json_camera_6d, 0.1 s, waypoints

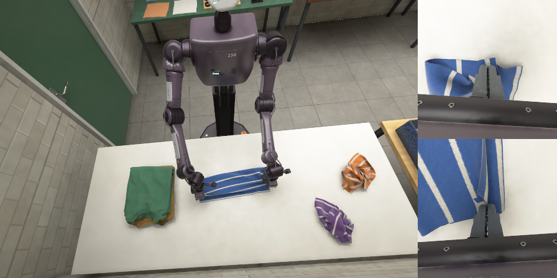R -46 339 1170, 9 62 78, 9 77 -63, 2. L 349 255 1176, 8 45 89, 10 88 -46, 1. Base. Camera 2014, -9 -45 -89
{"right": {"position": [-0.046, 0.339, 1.170], "rotation": [0.992, -0.123, -0.011, 0.088, 0.772, -0.629], "gripper": 0.002}, "left": {"position": [0.349, 0.255, 1.176], "rotation": [0.991, -0.129, -0.027, 0.103, 0.884, -0.456], "gripper": 0.001}, "base": [0.000, 0.000, 0.000]}

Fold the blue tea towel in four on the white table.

{"right": {"position": [-0.046, 0.341, 1.172], "rotation": [0.993, -0.120, -0.012, 0.086, 0.776, -0.625], "gripper": 0.024}, "left": {"position": [0.351, 0.256, 1.178], "rotation": [0.990, -0.137, -0.031, 0.108, 0.880, -0.462], "gripper": 0.024}, "base": [0.000, 0.001, 0.000]}
